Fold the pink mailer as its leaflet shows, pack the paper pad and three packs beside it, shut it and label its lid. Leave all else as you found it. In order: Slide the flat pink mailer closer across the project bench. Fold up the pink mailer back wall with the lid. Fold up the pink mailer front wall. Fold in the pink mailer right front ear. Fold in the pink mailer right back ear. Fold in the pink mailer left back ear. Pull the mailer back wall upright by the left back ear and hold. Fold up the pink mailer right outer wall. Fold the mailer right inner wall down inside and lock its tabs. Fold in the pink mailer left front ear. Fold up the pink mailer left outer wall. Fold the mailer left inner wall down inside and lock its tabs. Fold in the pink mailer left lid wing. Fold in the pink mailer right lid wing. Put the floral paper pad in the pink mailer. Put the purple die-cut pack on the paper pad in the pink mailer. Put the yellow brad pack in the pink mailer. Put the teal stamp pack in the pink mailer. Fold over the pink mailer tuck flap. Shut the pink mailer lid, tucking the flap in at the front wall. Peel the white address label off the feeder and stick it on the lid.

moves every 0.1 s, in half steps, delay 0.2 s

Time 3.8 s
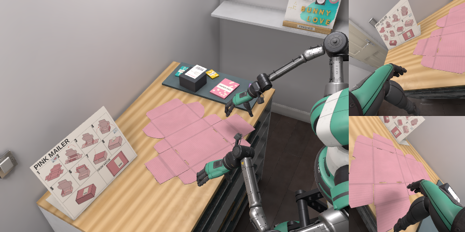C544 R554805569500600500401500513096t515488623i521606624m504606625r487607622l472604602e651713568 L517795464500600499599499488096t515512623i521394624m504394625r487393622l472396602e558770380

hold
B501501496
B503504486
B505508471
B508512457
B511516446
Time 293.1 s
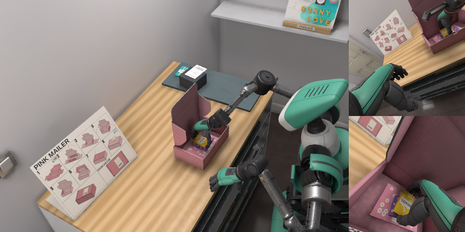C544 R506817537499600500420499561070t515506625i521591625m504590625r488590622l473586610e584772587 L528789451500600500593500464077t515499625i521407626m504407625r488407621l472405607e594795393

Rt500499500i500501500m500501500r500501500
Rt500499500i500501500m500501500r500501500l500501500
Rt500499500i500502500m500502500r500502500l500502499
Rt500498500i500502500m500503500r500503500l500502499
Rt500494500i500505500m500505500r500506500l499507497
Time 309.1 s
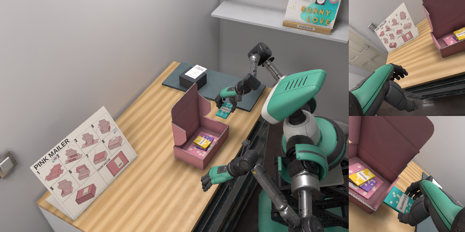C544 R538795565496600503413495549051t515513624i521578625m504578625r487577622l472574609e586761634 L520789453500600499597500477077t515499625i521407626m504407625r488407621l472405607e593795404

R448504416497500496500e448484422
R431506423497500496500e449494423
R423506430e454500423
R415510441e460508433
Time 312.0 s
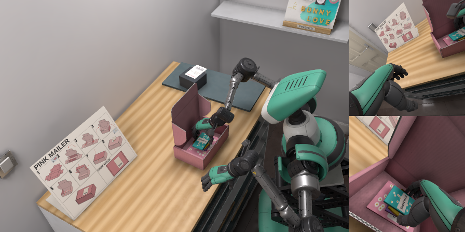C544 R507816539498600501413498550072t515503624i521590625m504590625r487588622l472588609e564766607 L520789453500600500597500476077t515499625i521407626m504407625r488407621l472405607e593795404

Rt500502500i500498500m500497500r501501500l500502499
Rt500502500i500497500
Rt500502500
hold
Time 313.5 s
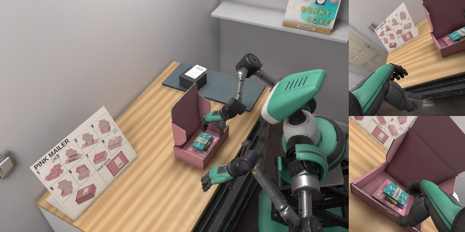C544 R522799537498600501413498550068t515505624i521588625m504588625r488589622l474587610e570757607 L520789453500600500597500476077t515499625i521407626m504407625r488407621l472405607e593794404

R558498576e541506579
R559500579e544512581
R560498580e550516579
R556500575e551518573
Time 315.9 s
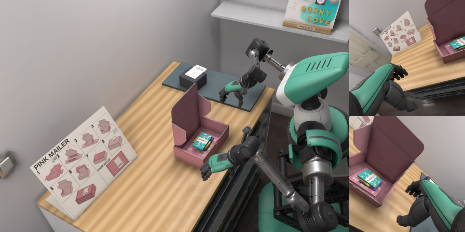C544 R542780562499600501413499550068t515505624i521588625m504588625r488589622l474587610e583753631 L520772453501600499597499476077t515499625i521407626m504407625r488407621l472405607e598771404

hold
B498495500
B495485499
B491472497
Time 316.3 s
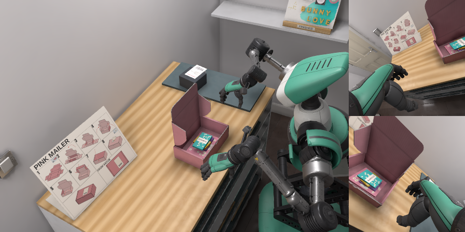C544 R543780562499600501413498550068t515505624i521588625m504588625r488589622l474587610e583753632 L520772453501600500597499476077t515499625i521407626m504407625r488407621l472405607e598771404

B487463496
B486460496
B487463496
B490471497
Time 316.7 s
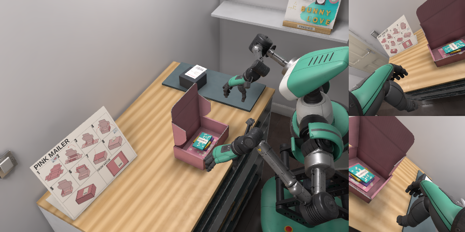C544 R551780578499600500414498551068t515505624i521588625m504588625r488589622l474587610e591753646 L527771469500600499597500475077t515499625i521407626m504407625r488407621l472405607e604771418

B494484499
hold
hold
hold
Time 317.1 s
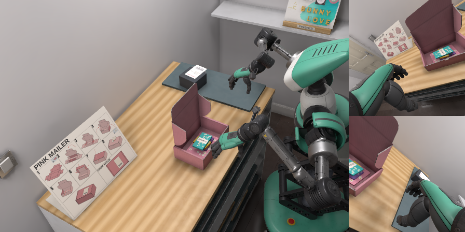C544 R556780586498600500414498551068t515505624i521588625m504588625r488589622l474587610e596753654 L531771477500600499597500475077t515499625i521407626m504407625r488407621l472405607e608771426

hold
hold
hold
hold
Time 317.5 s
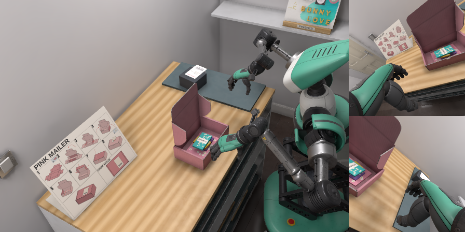C544 R555780585499600501414498551068t515505624i521588625m504588625r488589622l474587610e596753653 L531771476500600499597500475077t515499625i521407626m504407625r488407621l472405607e607771426

hold
hold
hold
R491516500488494505500t500495500i500505500m500505500r500505500l499507498e518508522 L487478534502508505500t500495500i500504500m500505500r500506500l500505502
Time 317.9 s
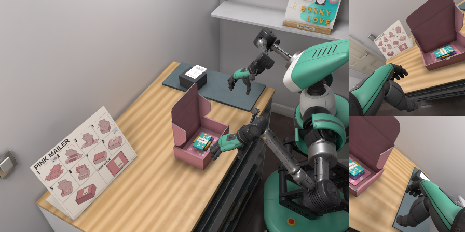C544 R555780585499600501414498551068t515505624i521588625m504588625r488589622l474587610e596753653 L531771476500600500597499475077t515499625i521407626m504407625r488407621l472405607e607771426

R482532500475488510500t500489500i500511500m500511500r500510500l499509497e537522546 L472460569504518511500t500490500i500510500m500511500r500512500l500510502
R478538504470484511500t500489500i500509500m500511500r500511500l500508497e544534554 L468452585504522513500t500489500i500511500m500512500r500512500l500512501
R476538503470484511500i500507500l499508496e540552549 L467454584504522513500t500490500i500510500m500512500r500512500l500512500
R475536501470484511500l499506497e538562544 L467452579505520512500t500490500i500511500m500512500r500512500l500511500
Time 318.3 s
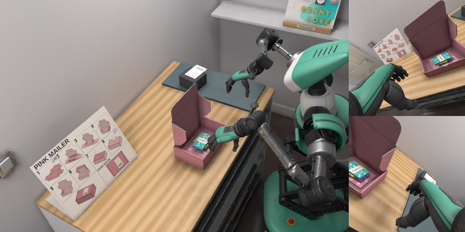C544 R552785585493599486410500544088t515495624i521598625m504598625r488599622l473595607e602757661 L526765488494600502593506465059t515490625i521416626m504416625r488417621l473416609e600767429

R473536500469486513500 L467452578505520512500t500491500i500512500m500511500r500506500l500505500
R471536503469488513500 L469454579504520513500t500491500i500506500m500506500r500505500l500505500
R466536505470490511500 L467456579504520513500t500497500i500504500m500503500
R460534509468490511500 L460460579505518512500
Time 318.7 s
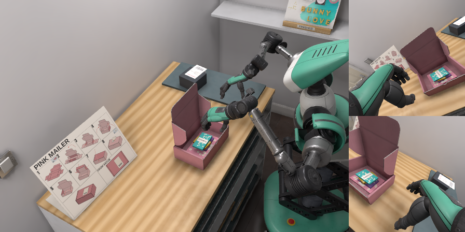C544 R545793584488592464406501534093t515493624i521601625m504600625r488601622l473598605e611770669 L518754506486599507586515451035t515479625i521429626m504430626r488428622l473426609e589759436

R454534511465492511500 L452464577506516510500t500496499i500504499m500502499
R450534511465494511500 L446468576504512509500t500498500i500501500m500500499e454466555
R447532511465496511500 L442470574504508506500
R444532512466496510500 L442470571502508505500i500499500m500499500
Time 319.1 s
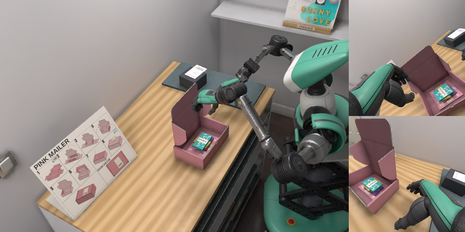C544 R535800585484580442404501528093t515493624i521601625m504600625r488601622l473598605e620778674 L508746523481597512578523442029t516476624i521432625m504431625r488430622l473428609e578753447

R450532511469496509500 L438478569502508505500m500500501
R467520508479498507500 L436496564502506505500
L439518554t500496500i500503500m500502500r500503500l500503500
L455536536503500504500t500494500i500505500m500505500r500505500l500505500
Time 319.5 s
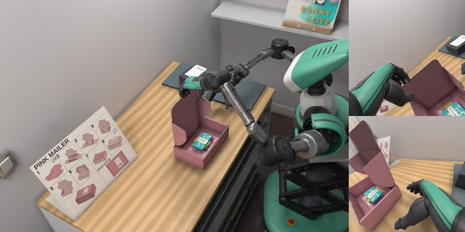C544 R525806587482565426403500524093t515493624i521601625m504600625r488601622l473598605e622784674 L494742539479597514574525437030t515476625i521431625m504431625r488430622l473428609e569748463

L473548518t499494500i500505500m500505500r500505500l500505500e493516501
L489552504t499496500i500504500m500505500r500505500l500505500
L498546499t500495499m500501500
L500528500t501488496i499507498m500503499
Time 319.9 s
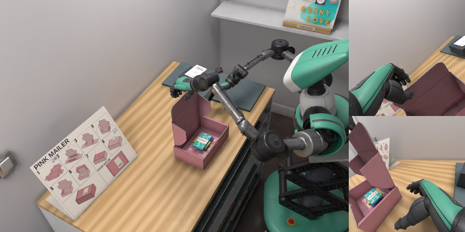C544 R525806587481564425403500525093t515493624i521601625m504600625r488601622l473598605e622784674 L487752544477596515573527438018t515470625i521437625m504436625r488435622l473434609e566751465

Lt500499500i500501500m500501500
Lt500504501m500501500
Lt500504502i500500501m500502501r500503500l500503500
Lt500497500i500504500m500505500r500505500l500505500
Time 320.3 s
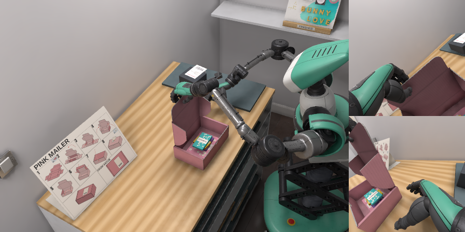C544 R525806587481564425403500525093t515493624i521601625m504600625r488601622l473598605e622784674 L487756544477596515573527438012t515466624i521439625m504438625r488437622l473436609e566753464

Li500505500m500505500r500505500l500505500
Lt500495500i500505500m500506500r500505500l500505500
Li500505500m500505500r500505500l500505500
Lt500497501i500506500m500506500r500505500l500505500
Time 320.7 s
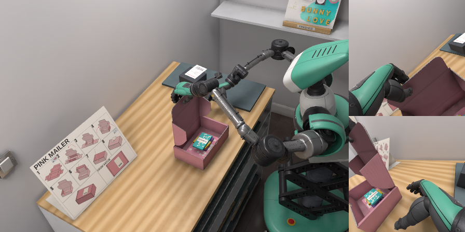C544 R525806587481564425403500525093t515493624i521601625m504600625r488601622l473598605e622784674 L487756544477596515573527438004t515463624i521444626m504444626r488443622l473442609e566753464

Lt500499499i500502499m500501499r500506500l500505500
Lt501485494i499508496m500503498r500505500l500504500
Lt503471486i499515493m501506496
Lt505464480i498519491m501509495r501506497
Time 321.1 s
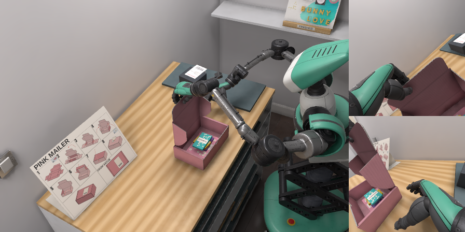C544 R525806587481564425403500525093t515493624i521601625m504600625r488601622l473598605e622784674 L487756544477596515573527438000t515461624i521446625m504447625r488449622l472448610e566753464

Li498519490r501507496l501503499
Li496520490m500510495
L502498501500500500500r501506497l501503499
hold
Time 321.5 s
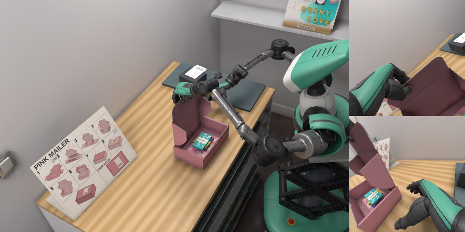C544 R525806587481564425403500525093t515493624i521601625m504600625r488601622l473598605e622784674 L487756544477596515573527437000t516459623i522447625m505448624r487450622l472449609e566753464

Lm501509495
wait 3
L503498499501500503500
L511500492507500513500
L522502484515500523500
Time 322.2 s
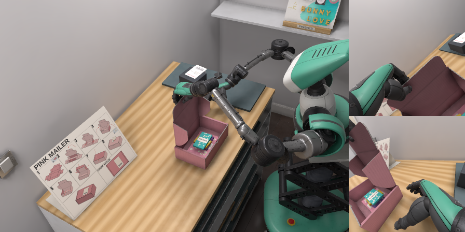C544 R525806587481564425403500525093t515493624i521601625m504600625r488601622l473598605e622784674 L487756544477596515573527437000t516459623i522446625m505448624r488450621l473450609e566753464

L528502480520498528500
L528504480521498529500
L526506484520500531500
L525508486519500530500t503467481i498522489
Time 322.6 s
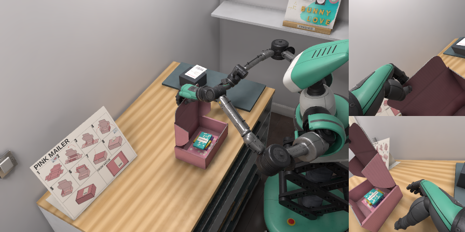C544 R525806587481564425403500525093t515493624i521601625m504600625r488601622l473598605e622784674 L491756541461589525567546442000t516459623i522446625m505448624r488451621l473450609e573759450

L522506487520500528500
L520508488521500529500
L517510488520500531500t503467482l502503499
L517512488520500531500
